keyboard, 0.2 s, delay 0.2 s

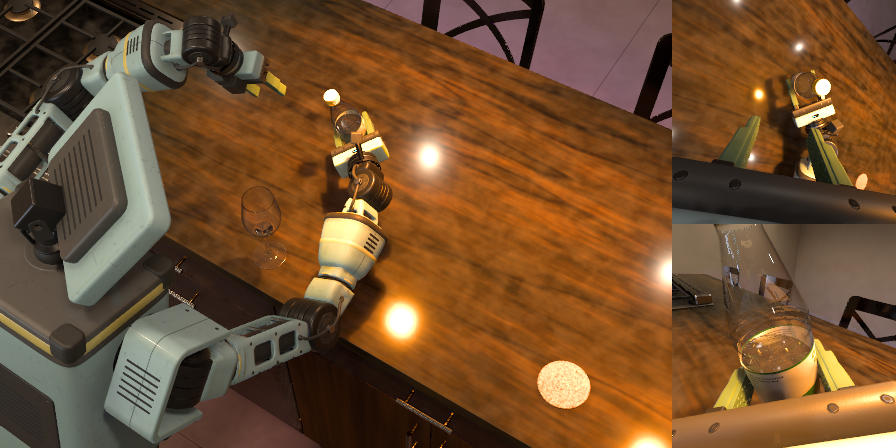R -58 1565 1341, -18 13 98, 92 -33 21, 59. L -218 1368 1272, 46 86 21, 86 -37 -35, 55. Camera 2600, -5 82 57, 100 6 0

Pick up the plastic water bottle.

R> a14 r2 s3 i1 q1 l3 x6 L> d11 f11 w4 i2 e6 j1
